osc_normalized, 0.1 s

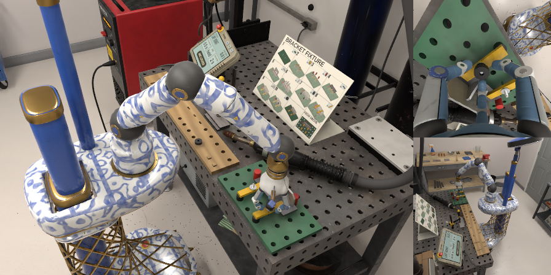R 382 -351 73, 0 1 -100, -32 95 1, 43, tips 0 -29 147, 25 14 146, -26 15 147. Base. Camera -161 -922 1031, 36 66 -66, 88 -47 0

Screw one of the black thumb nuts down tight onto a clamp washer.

[0.000, 0.000, 0.000, 0.000, 0.000, -0.009, 0.49, 0.000, 0.037, 0.000, -0.022, -0.013, 0.001, 0.031, -0.018, 0.000, 0.000, 0.000, 0.000]
